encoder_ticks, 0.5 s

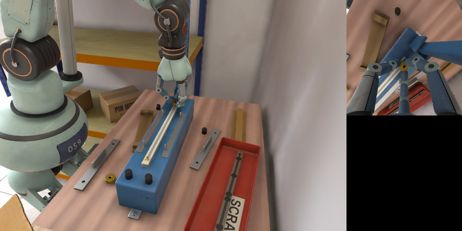R joints -11 7 119 9 43 -10, 371 108 105, 0 14 -99, 97 24 3, 17, tips 0 -17 147, 15 3 144, -16 9 147. Torso joints 208. Base. Camera 570 -490 453, -28 79 -54, 94 33 1
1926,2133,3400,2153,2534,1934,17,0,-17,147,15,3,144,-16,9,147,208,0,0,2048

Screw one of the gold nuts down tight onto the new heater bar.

1930,2140,3394,2155,2538,1935,0,0,2,137,-8,-5,131,5,-5,134,208,0,0,2048
